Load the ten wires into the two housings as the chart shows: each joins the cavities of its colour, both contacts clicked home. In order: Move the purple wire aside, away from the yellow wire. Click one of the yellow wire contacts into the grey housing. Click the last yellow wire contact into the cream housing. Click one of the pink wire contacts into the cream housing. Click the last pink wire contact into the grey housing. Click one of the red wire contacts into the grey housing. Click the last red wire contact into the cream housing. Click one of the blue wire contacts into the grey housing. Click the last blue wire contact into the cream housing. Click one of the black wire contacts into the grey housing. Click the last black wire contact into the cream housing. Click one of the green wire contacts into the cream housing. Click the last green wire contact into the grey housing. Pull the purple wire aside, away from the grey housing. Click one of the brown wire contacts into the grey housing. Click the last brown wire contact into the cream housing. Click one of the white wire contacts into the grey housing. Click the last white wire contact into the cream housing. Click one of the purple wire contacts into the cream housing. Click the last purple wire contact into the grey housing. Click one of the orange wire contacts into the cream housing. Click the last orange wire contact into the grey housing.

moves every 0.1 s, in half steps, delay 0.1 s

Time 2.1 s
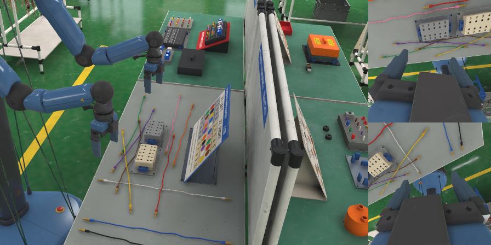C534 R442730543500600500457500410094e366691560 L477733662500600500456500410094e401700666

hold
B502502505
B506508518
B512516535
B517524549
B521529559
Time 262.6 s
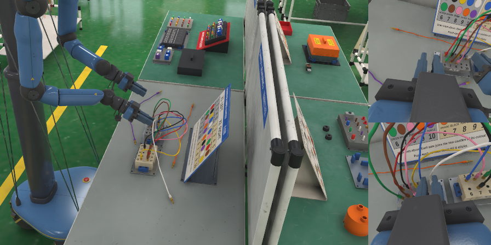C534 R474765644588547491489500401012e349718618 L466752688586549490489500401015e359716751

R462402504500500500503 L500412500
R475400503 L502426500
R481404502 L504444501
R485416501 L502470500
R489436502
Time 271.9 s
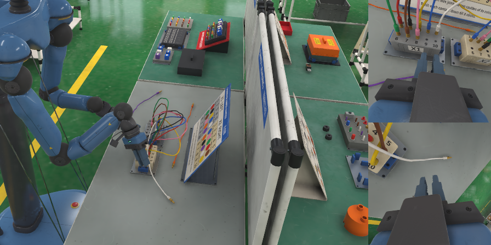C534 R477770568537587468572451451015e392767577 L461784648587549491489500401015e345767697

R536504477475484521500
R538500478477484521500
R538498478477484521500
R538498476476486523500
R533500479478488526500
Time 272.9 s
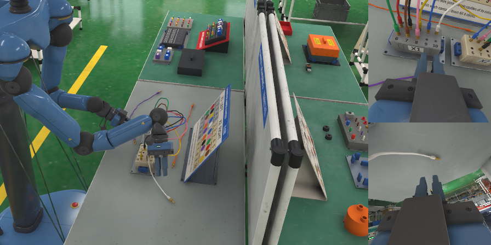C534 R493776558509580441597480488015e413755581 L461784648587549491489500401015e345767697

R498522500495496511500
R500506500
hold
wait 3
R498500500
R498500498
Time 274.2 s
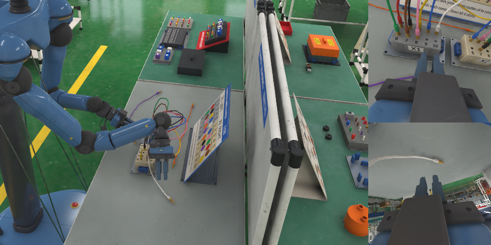C534 R493778557507579439599486492015e414754581 L461784648587549491489500401015e345767697

R506492491501472504500
R507490489501468506500
R508490490500466508500
R511488488500464508500
R513490487499464506500
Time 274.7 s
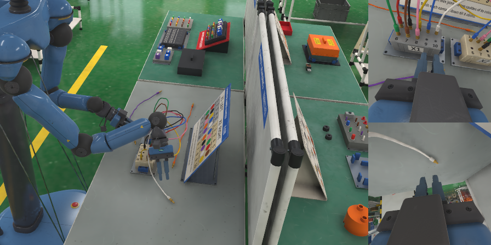C534 R496776555519580444597492522015e410757579 L461784648587549491489500401015e345767697

R513490487499464506500
R513494487501464506500
R513502487501466506500
R511520488500466508500
R508536492501466506500
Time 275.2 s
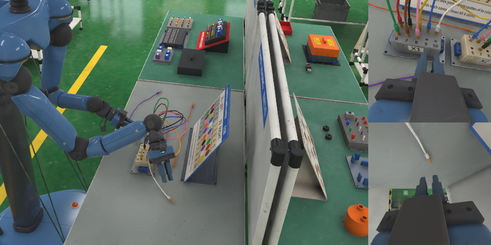C534 R499776551532582452585498553015e407759575 L461784648587549491489500401015e345767697

R505548495501476504500
R500550500500486502500
R500532502
hold
R500500500
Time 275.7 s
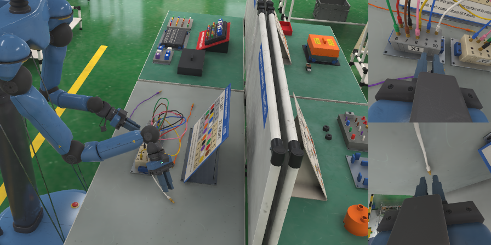C534 R500786551536583457577500563015e403762574 L461784648587549491489500401015e345767697

hold
R500502498
R506520491
R509538486
R506538491
R502528498
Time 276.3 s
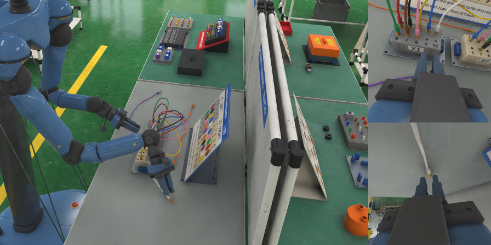C534 R501791549535583457578500563015e403762573 L461784648587549491489500401015e345767697

R500518500
R500512500
hold
hold
hold
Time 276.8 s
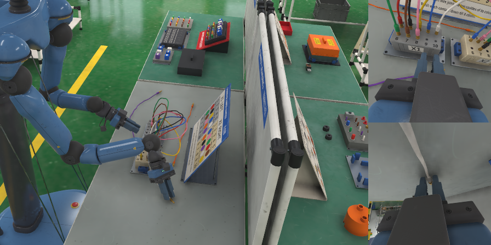C534 R502795549536582456578500563016e402762573 L461784648587549491489500401015e345767697

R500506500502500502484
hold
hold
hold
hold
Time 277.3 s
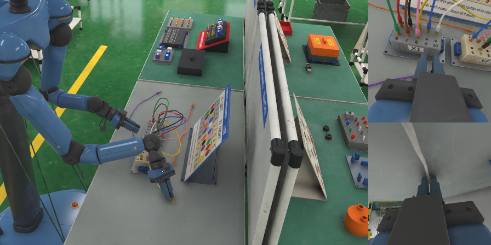C534 R502795549535583457578500563008e403762573 L461784648587549491489500401015e345767697

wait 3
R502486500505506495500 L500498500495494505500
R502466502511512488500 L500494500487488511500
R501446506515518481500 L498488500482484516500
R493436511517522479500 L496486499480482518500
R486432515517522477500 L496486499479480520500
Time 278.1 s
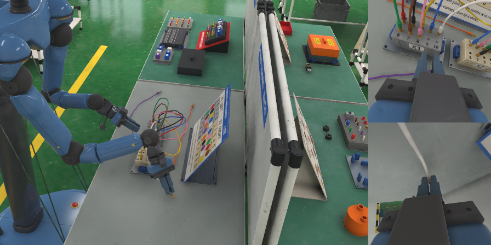C534 R501784550541582461584484552009e402762573 L461782648582557493501487401015e348768695

R481432520516522475500 L498486502479480520500
R478432524516524475500 L498486500477480520500
R475430527516524475500 L498488500477480520500
R473428529514522474500 L498486500477480520500
R471426530512522474500 L498488500477478521500
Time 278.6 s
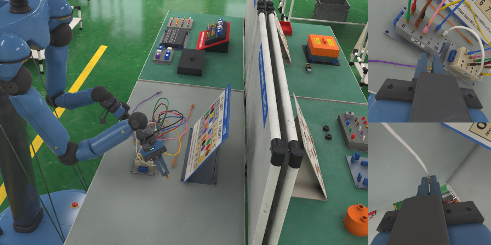C534 R495765557552577463585456529008e398764575 L460778648571570494524468408015e357771688

R469422530512522474500 L498490500479480522500
R471420528512522472500 L498490502479480520500
R474418527512522472500 L496490501477480520500
R474414525512522472500 L496492499477480520500
R476410523510522474500 L498492500477480520500
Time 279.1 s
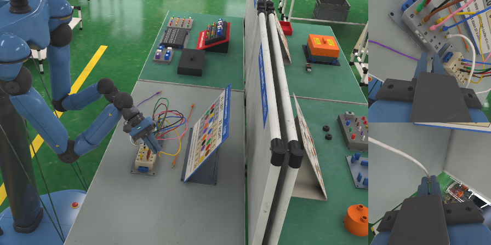C534 R487743564563566460574433505008e398764579 L459775648558581490548457423015e366772682

R479410522508524473500 L498492500477480520500
R479410522510524474500 L498494500477480520500
R479412520512524474500 L498496500478480518500
R482418518512526474500 L498498500477480520500
R482424518512526476500 L496500499477480520500
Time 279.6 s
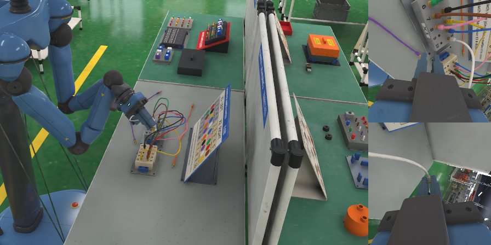C534 R481718570568554451553417482008e407758588 L459774648545587481569452445015e373773679

R482432518512524476500 L496500501477480520500
R482442518512524474500 L498500500475480519500
R482456518512524474500 L498502500475480519500
R480470518512524474500 L496504499477480520500
R477490520516522475500 L496504499477480520500
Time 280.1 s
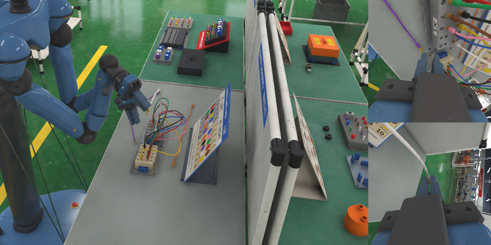C534 R475704575567544441526411462008e410753597 L458775648534589468585457471015e377772679

R476510523520518476500 L498504500478480518500
R474530525525514479500 L498506500478480518500
R474548525529512480500 L496506499477480520500
R474566527532510485500 L496506499477480521500
R473578529534506487500 L498508500477480521500
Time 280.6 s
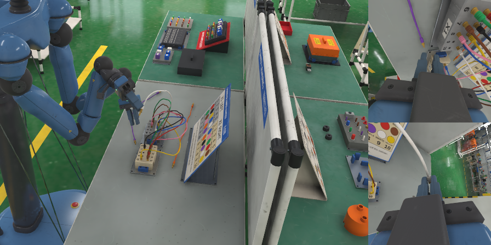C534 R468714582568546443502421439008e399760597 L457776648525586455595470497015e378772679

R475586529537504492500 L498508500479482522500
R477592530538504496500 L496508499479482522500
R481594531537506498500 L496508499479482522500
R485592531537506500500 L496508499481482522500
R489590532538504502500 L498506502483486519500
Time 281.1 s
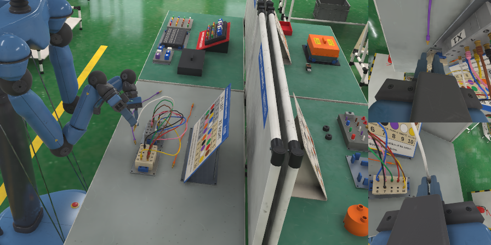C534 R463739590568560458495446416008e383768588 L456779647517579441598493518015e378772680

R493588531539502500500 L498504500489490514500
R497586532538502496500 L500502500494494507500
R500582535537502492500
R509574533536502487500
R517564526533500483500
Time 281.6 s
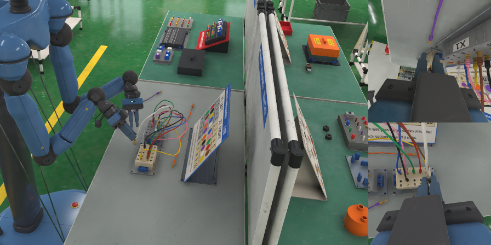C534 R462762599570568479491479403008e369772578 L456779647515577438597500523015e378772680

R524558513530500478500
R528548504524500475500
R527536498515500479500
R520522494508500483500
R511510496
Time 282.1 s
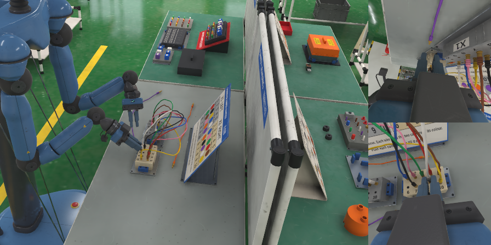C534 R469775601581557490489500401008e357773571 L456779647515577438597500523015e378772680

hold
hold
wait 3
L498500500
hold
hold
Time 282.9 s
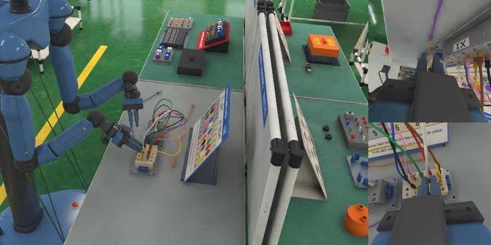C534 R469775601582556491489500401008e356773571 L456779647515577438597500523015e377772680

hold
R498502500
R496506499500500498500
R496516499
R498522500
R500516500
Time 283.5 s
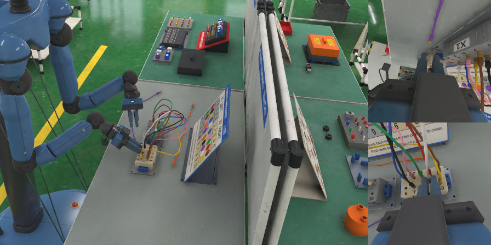C534 R469778601583555491489500401009e355772570 L456779647515577438597500523015e377772680

hold
hold
hold
hold
hold
R498514500501500504500
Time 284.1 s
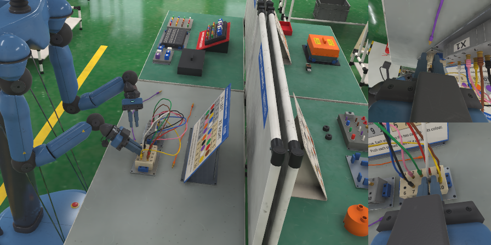C534 R469778601583555491489500401008e354772569 L456779647515577438597500523015e377772680

R498524500
R500526500501500504500
R498530500501500506500
R498528500500500508500 L502500498
R500520500
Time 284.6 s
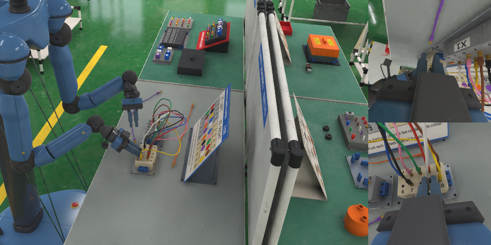C534 R468781601583555491488501401009e353772569 L456779647515577438597500523015e377772680

hold
hold
R500512500501498504500 L503520484
R502504500500498502510 L505542470
R502504500500500502504 L504554474
L503554484
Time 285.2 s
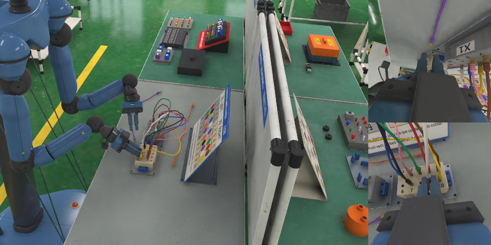C534 R469781601583555491489500401008e353772569 L456785643514577438597500523015e375773680

L501542494
R498500500 L500530498
R483490504 L500520500
R462476506 L500512500500500500484
R451462491
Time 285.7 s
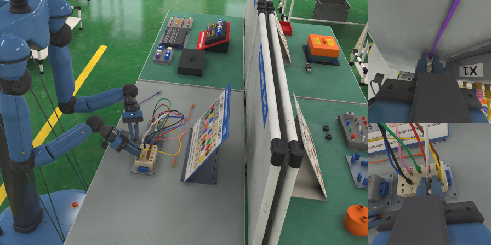C534 R466780601583556491489500401012e351772567 L457794642514577438597500523015e372773680

R454452467500500502500 L500506500
R472454441
R495462421502500502503
R509470412
R514472411
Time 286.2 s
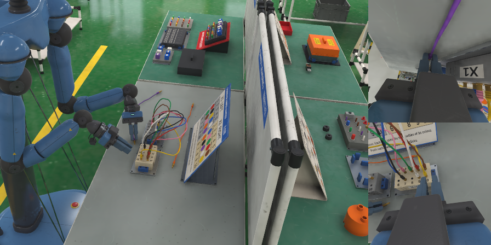C534 R458768587582557491489501401012e344771567 L457794642515577437597500523008e372773680

R517474414
R518478418500500502500
R517482432
R513486450
R508494471
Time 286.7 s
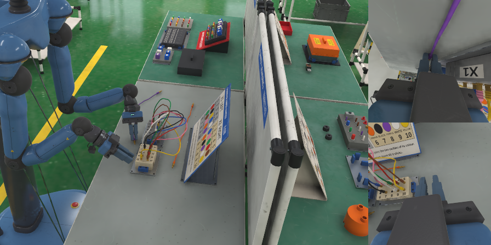C534 R463762566581558492490501401015e349772573 L457794642515577437597500523008e372773680

hold
R500500500
hold
R502500500
hold
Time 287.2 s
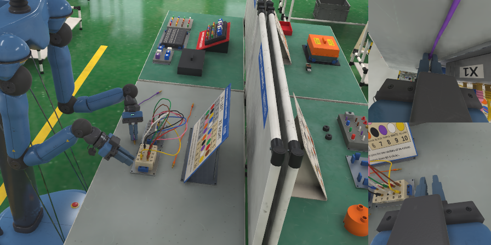C534 R463762563581558492489501401015e349772573 L457794642515577437597500523008e372773680

L500498500505500497500
L500482500512502490500
L500466500518504484500
L500456498523506479500
L501456494526508477500
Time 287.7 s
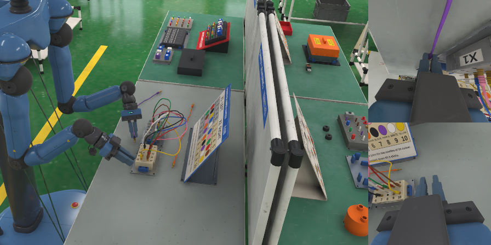C534 R463762563581558491489501401015e349772573 L457788642522582447597486519008e371773680

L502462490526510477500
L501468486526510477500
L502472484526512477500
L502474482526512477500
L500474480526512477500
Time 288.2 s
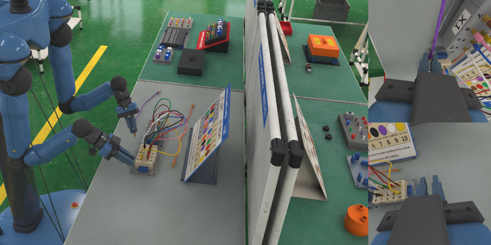C534 R463762563581558491489501401015e349772573 L457779638536587466593462503008e373773679

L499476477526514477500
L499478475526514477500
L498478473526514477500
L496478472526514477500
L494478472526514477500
